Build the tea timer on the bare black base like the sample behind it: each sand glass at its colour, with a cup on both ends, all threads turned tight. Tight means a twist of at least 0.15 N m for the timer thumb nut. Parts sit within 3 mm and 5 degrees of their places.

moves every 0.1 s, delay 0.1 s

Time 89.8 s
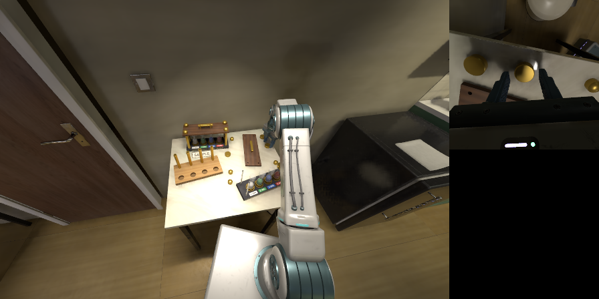C547 R568668416500600500544500410048e550568341 E513548

R500505500
hold
hold
R500500500500500500484
hold
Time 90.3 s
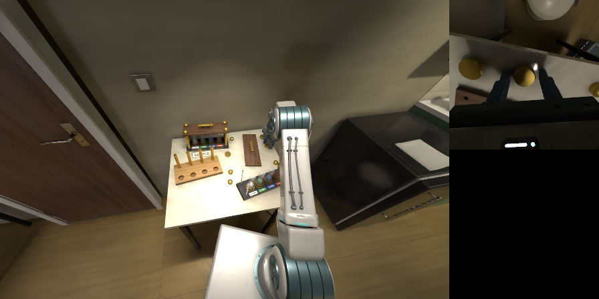C547 R568671416500600500544500410048e550569341 E513548

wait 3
R500500500500500500497
hold
hold
R500489499
R500477498
R499464492
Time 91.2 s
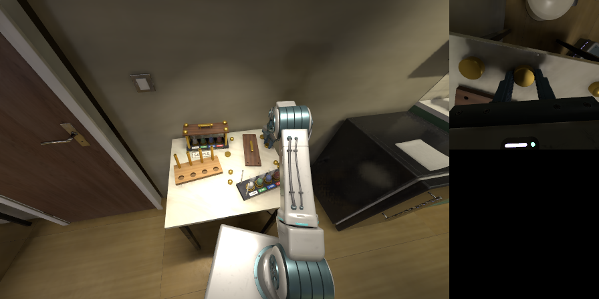C547 R568668415500600500544500410035e550566340 E513548

R496459483
R493457471
R491461460
R491467452
R490473448
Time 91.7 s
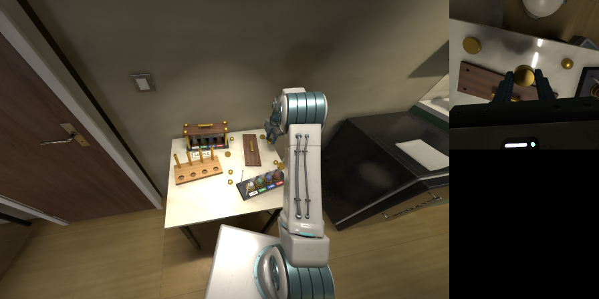C547 R566650404500600500544500410035e548551329 E513548

R489476446
R489478446
R490479446
R490479445
R489481445
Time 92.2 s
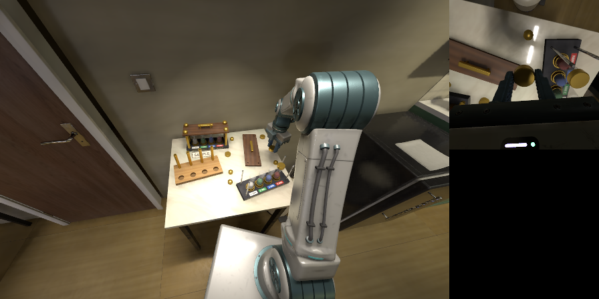C547 R560636374500600501544501410035e544528299 E513548

R489484446
R491494454
R493503465
R496510481
R498511494
